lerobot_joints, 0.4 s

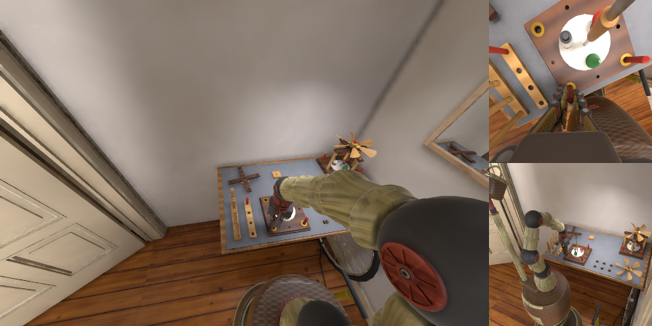R joints -9 -16 39 119 0 38 24, 377 58 92, 0 0 -100, -26 -96 0, 11. Torso joints 173. Base. Camera 55 194 825, 69 1 -72, 2 -100 0
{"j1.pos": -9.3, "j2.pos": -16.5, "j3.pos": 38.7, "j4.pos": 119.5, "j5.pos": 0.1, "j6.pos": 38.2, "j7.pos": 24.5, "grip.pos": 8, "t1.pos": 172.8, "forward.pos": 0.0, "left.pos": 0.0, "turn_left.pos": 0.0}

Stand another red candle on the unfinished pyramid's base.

{"j1.pos": -9.3, "j2.pos": -16.0, "j3.pos": 39.1, "j4.pos": 119.5, "j5.pos": 0.1, "j6.pos": 37.2, "j7.pos": 3.3, "grip.pos": 0, "t1.pos": 172.8, "forward.pos": 0.1, "left.pos": 0.0, "turn_left.pos": 0.0}
